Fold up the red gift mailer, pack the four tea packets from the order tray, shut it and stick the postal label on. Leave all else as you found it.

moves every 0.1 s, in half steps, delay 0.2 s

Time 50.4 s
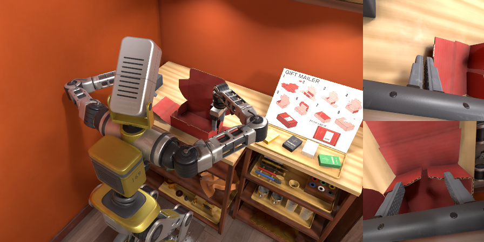C542 R543742503500600501443501418071e567682435 L459743568550583524571476434005e367699523

L517538487
L527512481
L526482483498502498500
L519462488495504495500
L519452488495506495500e503482507
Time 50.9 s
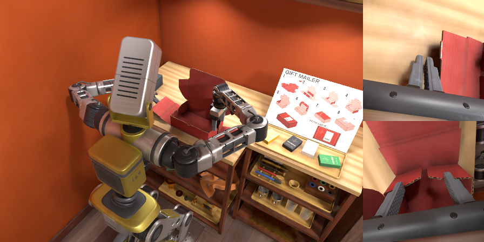C542 R543742503500600501443501418071e567682435 L464754566550583523570476433005e370703524

L524450485495506495500
L531452480495504493500
L536458477495504493515
L538466477
L540474478498500500527
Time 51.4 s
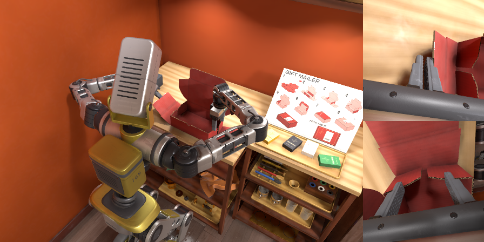C542 R543742503500600501443501418072e567682435 L470742562556581518566470431005e372700526

L542486478
L544496477500502500522
L542500476
L544502475500500500510
L549506472
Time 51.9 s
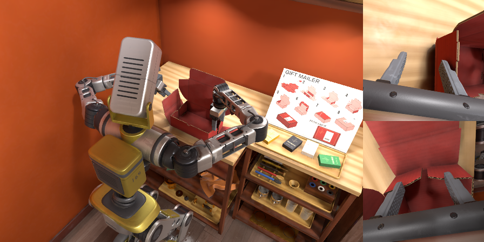C542 R543742503500600501443501418071e567682435 L480735556557580516564468430066e379701530

L551510470
L548516469
L546524469500500500487
L542530468502498502500
L535532473505496507490
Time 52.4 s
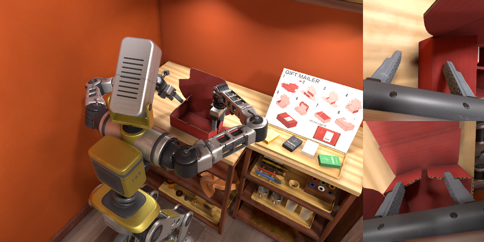C542 R543742503500600501443501418071e567682435 L492737548557580516564468431075e390704533

L521536478509492516500
L509536486515486524500
L504532491517482524500
L501530496518484522500
L500530510519486518500
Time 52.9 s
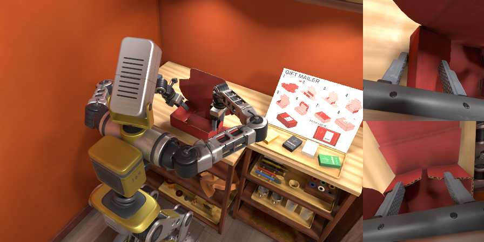C542 R543742503500600501443501418071e567682435 L500745541547584526572480433056e403707534

L502528519517488514490
L501528525510492508500
L499526524503496503484
L497520522
L498512518500500500482
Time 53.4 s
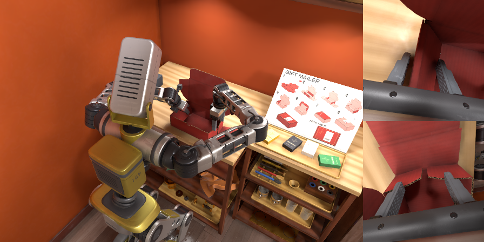C542 R543742503500600501443501418071e567682435 L500752543531585543581500441047e412708534

L497504512
hold
L495504513502498502490
L495504513501498504490
L496506509503498505490
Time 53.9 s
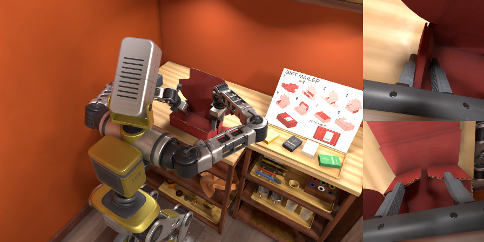C542 R543742503500600501443501418071e567682435 L500754545533585542580498441025e411709534

L498506508503498505491
L501508506501498504493
hold
L503508503
hold
